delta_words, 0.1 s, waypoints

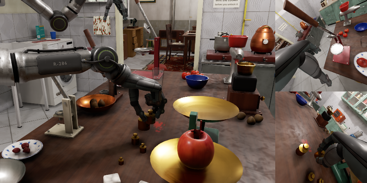R 39 323 724, 21 98 -4, 89 -18 42, 23, tips 18 34 148, 28 74 149, 7 76 149, -12 49 69, -26 48 62. L -137 36 1550, 0 100 0, -90 0 -43, 114, tips 18 13 147, 25 -124 148, 5 -124 149, -15 -125 145, -33 -123 122. Camera 403, 0 32 95, 100 1 0

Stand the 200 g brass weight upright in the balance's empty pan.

R right 4 up 43 away 18 tipleft 1 close 15t502520495i498490497m500491497r500500500l501500500 L right 1 tipaway 0
